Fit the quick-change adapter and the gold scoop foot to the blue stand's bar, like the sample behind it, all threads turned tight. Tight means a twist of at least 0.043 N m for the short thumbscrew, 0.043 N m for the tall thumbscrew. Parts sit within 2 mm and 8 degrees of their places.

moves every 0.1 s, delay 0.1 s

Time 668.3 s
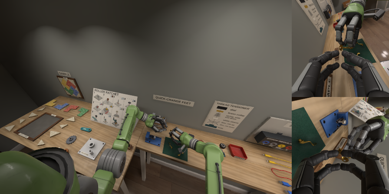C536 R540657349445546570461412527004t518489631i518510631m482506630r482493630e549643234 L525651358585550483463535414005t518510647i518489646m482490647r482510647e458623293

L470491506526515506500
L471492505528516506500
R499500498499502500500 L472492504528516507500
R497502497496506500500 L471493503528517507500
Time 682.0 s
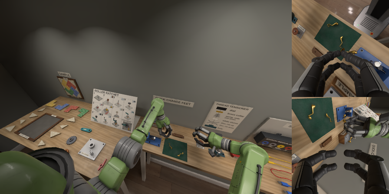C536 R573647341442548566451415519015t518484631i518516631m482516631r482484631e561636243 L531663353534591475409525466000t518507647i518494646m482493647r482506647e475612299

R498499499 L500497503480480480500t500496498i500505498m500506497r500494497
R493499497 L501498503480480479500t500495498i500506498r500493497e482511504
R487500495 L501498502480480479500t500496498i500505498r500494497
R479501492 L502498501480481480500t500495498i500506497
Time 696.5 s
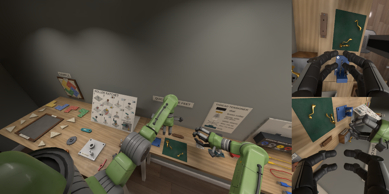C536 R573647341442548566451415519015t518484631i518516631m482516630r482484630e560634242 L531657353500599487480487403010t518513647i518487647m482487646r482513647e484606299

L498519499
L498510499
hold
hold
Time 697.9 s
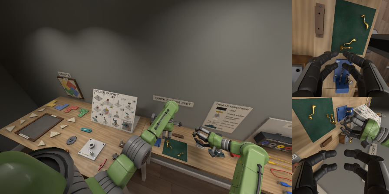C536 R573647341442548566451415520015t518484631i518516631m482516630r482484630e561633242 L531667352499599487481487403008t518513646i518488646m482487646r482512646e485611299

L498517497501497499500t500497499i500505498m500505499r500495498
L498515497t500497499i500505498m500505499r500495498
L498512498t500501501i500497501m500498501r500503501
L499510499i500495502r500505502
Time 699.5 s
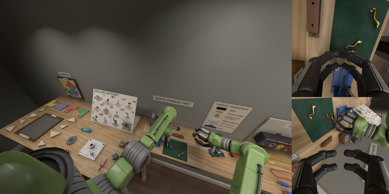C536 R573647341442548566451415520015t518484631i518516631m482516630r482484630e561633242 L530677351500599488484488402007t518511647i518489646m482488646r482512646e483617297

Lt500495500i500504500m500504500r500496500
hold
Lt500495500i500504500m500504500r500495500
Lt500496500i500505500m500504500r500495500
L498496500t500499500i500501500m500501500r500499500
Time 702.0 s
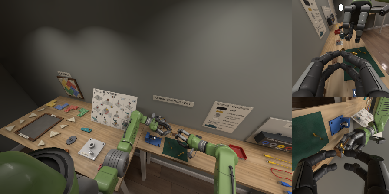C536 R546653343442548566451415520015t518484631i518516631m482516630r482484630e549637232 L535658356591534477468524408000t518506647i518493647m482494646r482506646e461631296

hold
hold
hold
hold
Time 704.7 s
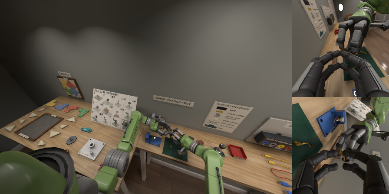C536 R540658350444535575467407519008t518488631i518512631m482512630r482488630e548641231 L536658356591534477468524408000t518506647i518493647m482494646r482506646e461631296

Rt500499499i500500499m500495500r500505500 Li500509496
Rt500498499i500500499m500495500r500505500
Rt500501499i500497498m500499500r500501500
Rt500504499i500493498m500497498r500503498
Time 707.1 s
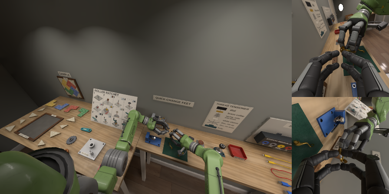C536 R540658350444535575467407519004t518490631i518510631m482506630r482493630e548641231 L530657358591534477468524408004t518510647i518490646m482490646r482510646e459630296

L467488507516508503500
L468489506524511505500
L471489506530513506500
L473490504531514506500
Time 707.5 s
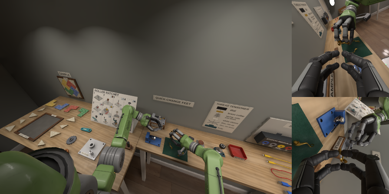C536 R540658350444535575467407519004t518490631i518510631m482506630r482493630e548641231 L517653361586545477456545422004t518510647i518490646m482490646r482510646e456628298

R499500498499502500500 L473489504531515507500
R497502498496505499500 L473490503531515507500
R495504497493510499500 L473489502531515508500
R492506496490515499500 L471490501530515508500
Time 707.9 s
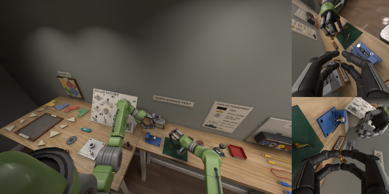C536 R539659350447539576468409524004t518490631i518510631m482506630r482493630e547641229 L506649363577562485438567459004t518510647i518490646m482490646r482510646e454626297

R489509494486520498500 L469489502529515509500
R487510493484523498500 L468489502528515511500
R486511493483525498500 L465489502528516513500
R486511493482527498500 L463490502527516515500
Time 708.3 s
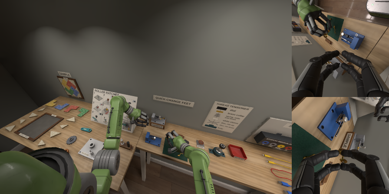C536 R535664348471555578477417550003t518490631i518510631m482506630r482493630e545637223 L493645365566575498425566503004t518510647i518490646m482490646r482510646e452627295

R485511493481527497500 L461492502526516517500e496500491
R485511493482527497500e496489522 L462492501525515518500e497499489
R485510494484525498500 L463494500522514518500
R486510495486522498500t500503499r500502499 L467496500519513518500
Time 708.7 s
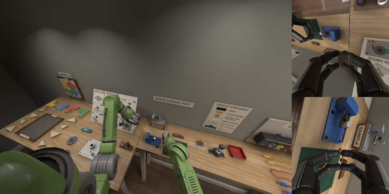C536 R529671345500575567497434575003t518490631i518510631m482506630r482493630e544633227 L476644366548586516417538541004t518510647i518490646m482490646r482510646e450628291

R486507499490516499500i500495497m500497498r500503498 L473496500515511515500
R486507502494509500500m500498499r500502499 L481498499511508511500
R487506504t500502499 L489499499507504507500
R489503504 L496499499
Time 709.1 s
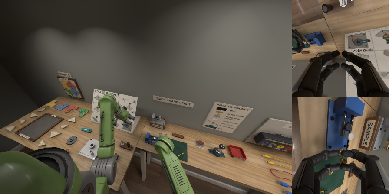C536 R524674345513582555512443581003t518490631i518510631m482506630r482493630e541631237 L465643367534590528419513557004t518510647i518490646m482490646r482510646e449632287

R492501502500500500500i500496498
hold
hold
hold
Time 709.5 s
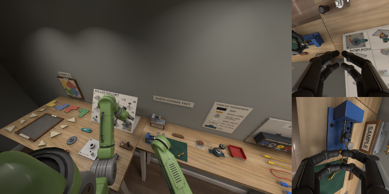C536 R521675346514582555512443582003t518490631i518510631m482506630r482493630e539631239 L464643367533590529419511558004t518510647i518490646m482490646r482510646e449633287

hold
hold
L501498498
hold
R501499499 L501499499
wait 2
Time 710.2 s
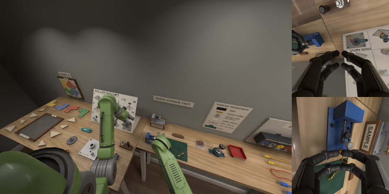C536 R521675346514582555512443582003t518490631i518510631m482506630r482493630e539631239 L465642367533590529419511558004t518510647i518490646m482490646r482510646e449632287

R500499500500496500500
R500499502500491499500
R499499503499488499500
R498499504499487499500 L501499498
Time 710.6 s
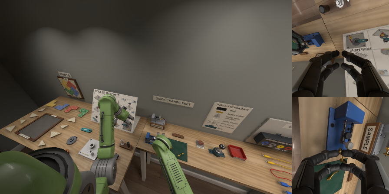C536 R521675347511582556507443582003t518490631i518510631m482506630r482493630e540631239 L465642367533590529419511558004t518510647i518490646m482490646r482510646e449633287

R496499503499491500500
R496499502499496500500
R497499500499499500500
hold
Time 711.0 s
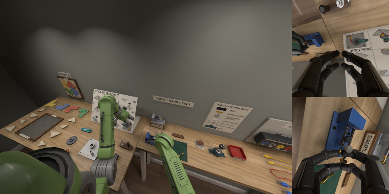C536 R519675348504583555496445583003t518490631i518510631m482506630r482493630e540630240 L465642367533590529419511558004t518510647i518490646m482490646r482510646e449633287

hold
hold
R500499499498500500500
R500499499496500499500
R499498500496500499500
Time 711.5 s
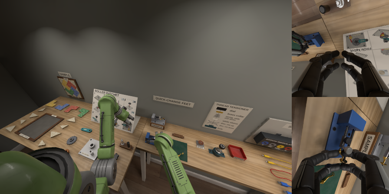C536 R519675348504584554495446584003t518490631i518510631m482506630r482493630e539630241 L465642367533590529419511558004t518510647i518490646m482490646r482510646e449633287

hold
R499499500499500500500
R499500499
hold
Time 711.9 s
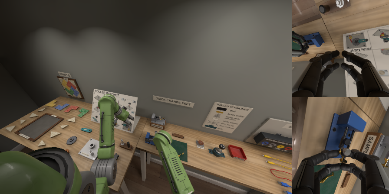C536 R518675349505586551495450586003t518490631i518510631m482506630r482493630e539629243 L465642367533590529419511558004t518510647i518490646m482490646r482510646e449633287

hold
R500499499
hold
hold
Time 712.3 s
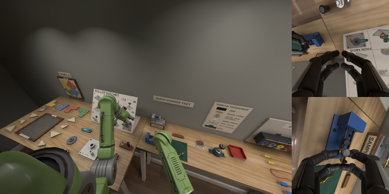C536 R518675349505586550495450586003t518490631i518510631m482506630r482493630e538629244 L465642367533590529419511558004t518510647i518490646m482490646r482510646e449633287

hold
R500499499499500500500
R499499499498500500500
R498499500498500500500
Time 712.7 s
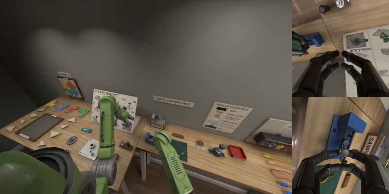C536 R518675349505587549495451587003t518490631i518510631m482506630r482493630e538629244 L465642367533590529419511558004t518510647i518490646m482490646r482510646e449633287

R498500500498500499500
hold
R499499499
hold
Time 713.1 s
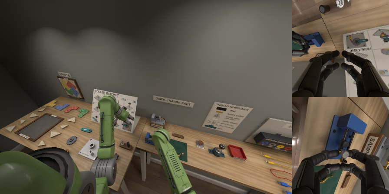C536 R517675349506588547494453588003t518490631i518510631m482506630r482493630e537628246 L465642367533590529419511558004t518510647i518490646m482490646r482510646e449633287

Rt500503498i500495498r500503499
Ri500496498r500502499
Rt500501500i500499500m500499500r500501500
Rt500499500i500501500m500501500r500499500
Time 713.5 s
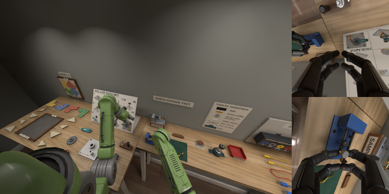C536 R517675349506588547494453588003t518490631i518510631m482506630r482493630e537628246 L465642367533590529419511558004t518510647i518490646m482490646r482510646e449633287

Rt500498500i500502500r500498500
Rt500498500i500503500m500502500r500498500
Rt500497500i500503500m500503500r500497500
Rt500495500i500507500m500508500r500494500
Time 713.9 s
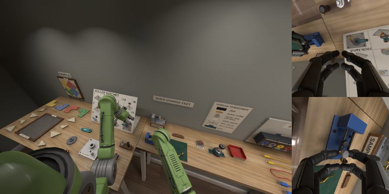C536 R517675349506588547494453588007t518488631i518511631m482507630r482491630e537628246 L465642367533590529419511558004t518510647i518490646m482490646r482510646e449633287

Rt500496500i500505500r500494500
hold
Ri500501500
Rm500502501
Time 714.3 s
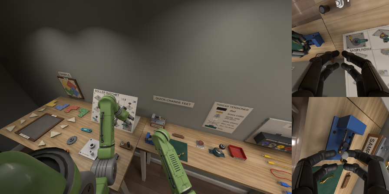C536 R517675349506588547494453588016t518484631i518516631m482514630r482485630e538628246 L465642367533590529419511558004t518510647i518490646m482490646r482510646e449633287

R504498497i500499500
R507497495
R508496495
R508496495
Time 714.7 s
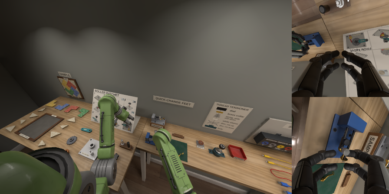C536 R519674348506588548494453588016t518483631i518516631m482516631r482485630e538628245 L465642367533590529419511558004t518510647i518490646m482490646r482510646e449633287

R506497496
hold
hold
hold
R500493496i500501500r500499501
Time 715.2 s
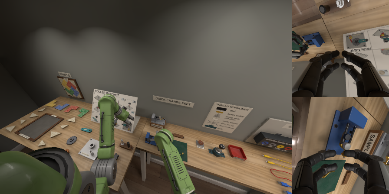C536 R520673347506588548494453588016t518483631i518516631m482516631r482485630e539628244 L465642367533590529419511558004t518510647i518490646m482490646r482510646e449633287

R499486494499499500500
R498481494493494500500
R498481497486489499500r500499500e496486526
R497485502478483498500e493480544
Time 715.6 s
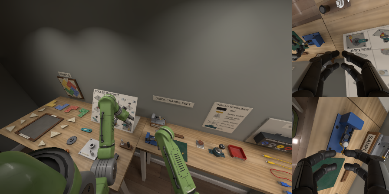C536 R520668346504591542489458590017t518483631i518516631m482516631r482484631e539626245 L465642367533590529419511558004t518510647i518490646m482490646r482510646e449633287

R495489506473477497500
R493491509474471497500
R492494509478468497500 L500500499500501500500
R491497508486466498500
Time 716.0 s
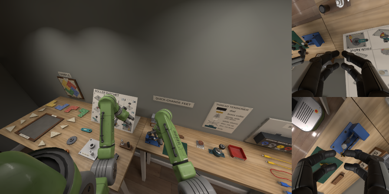C536 R517665347499600509456492589017t518483631i518517631m482516631r482484631e535615264 L465643367533590529419511558004t518510647i518490646m482490646r482510646e449633287

R490500507494467499500
R491504505499471500500
R493506503501478500500 L501498498
R497509502501487500500
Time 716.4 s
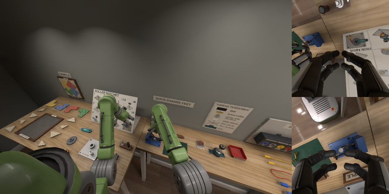C536 R513665350500600499422500562017t518483631i518517631m482516631r482484631e532610275 L465643366533590529419511558004t518510647i518490646m482490646r482510646e449633287

R499509501
R500506500500499500500
hold
hold
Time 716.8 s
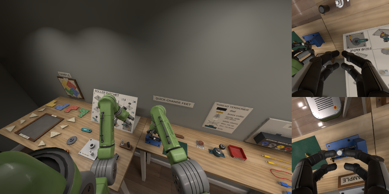C536 R512669351500600499417501556017t518483631i518517631m482516631r482484631e531612276 L465643367533590529420511558004t518510647i518490646m482490646r482510646e449633287

hold
hold
hold
R502499499
hold
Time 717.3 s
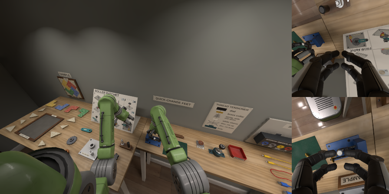C536 R512669351500600499417500556017t518483631i518517631m482516631r482484631e532612276 L465643367533590529420511558004t518510647i518490646m482490646r482510646e449633287

hold
hold
Rt500506500i500495500m500495500r500505500
hold
Ri500495500m500495500r500505500
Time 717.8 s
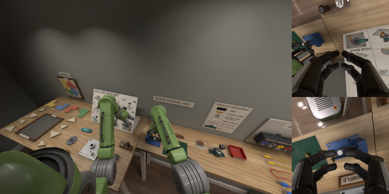C536 R513669351500600499417500556015t518485631i518516631m482515631r482484631e532612276 L465643367533590529420511558004t518510647i518490646m482490646r482510646e449633287

Rt500499500i500499500m500495500r500505500
R500499498t500498499i500500499m500495500r500505500
Rm500495500r500505500
Rm500495499r500505499
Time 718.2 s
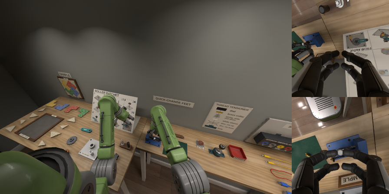C536 R513669351500600499417500556011t518486631i518513631m482509631r482490631e532612276 L465643367533590529420511558004t518510647i518490646m482490646r482510646e449633287

Rt500505498i500493497m500495497r500505497
Rt500509495i500487493m500490492r500510492
R501499499t500512493i500482490m500485489r500515489
R502499499500506500500
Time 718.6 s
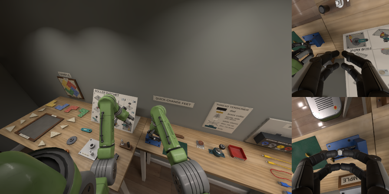C536 R513669351500600499417500556007t518488630i518512630m482506630r482494630e532612276 L465643367533590529420511558004t518510647i518490646m482490646r482510646e449633287

R503499498501516500500
R504499497501528500500t500511494
R505500496500538500500
R505500495500541500500
